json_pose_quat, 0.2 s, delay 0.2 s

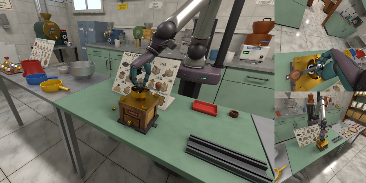R 560 -145 201, -2 4 -100, 74 -67 -4, 14, tips 15 30 124, 24 59 125, 6 59 125, -10 41 58, -20 38 54. Base. Camera 1017 100 419, -78 -44 -45, -51 86 4
{"arm": {"position": [0.560, -0.145, 0.201], "rotation": [0.022, -0.915, -0.403, 0.003], "gripper": 0.014, "thumb": [0.015, 0.030, 0.124], "index": [0.024, 0.059, 0.125], "middle": [0.006, 0.059, 0.125], "ring": [-0.010, 0.041, 0.058], "little": [-0.020, 0.038, 0.054]}, "base": [0.000, 0.000, 0.000]}

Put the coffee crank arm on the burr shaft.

{"arm": {"position": [0.560, -0.145, 0.199], "rotation": [0.022, -0.914, -0.404, 0.004], "gripper": 0.000, "thumb": [0.016, 0.041, 0.121], "index": [0.023, 0.054, 0.123], "middle": [0.006, 0.053, 0.122]}}
